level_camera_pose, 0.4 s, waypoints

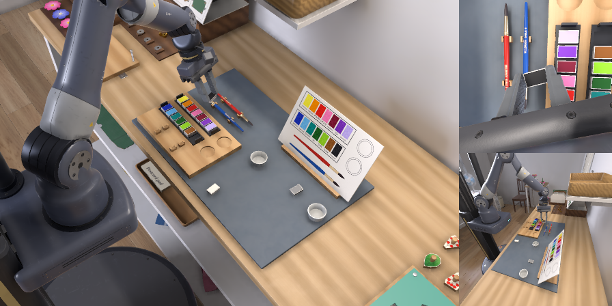R -68 966 1036, 31 93 -21, -59 1 -81, 29. Base. Camera 1056, -1 76 65, 100 1 0
R483741509531593479441501419029 B500500500

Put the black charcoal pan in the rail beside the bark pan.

R474746485524593472423501436023
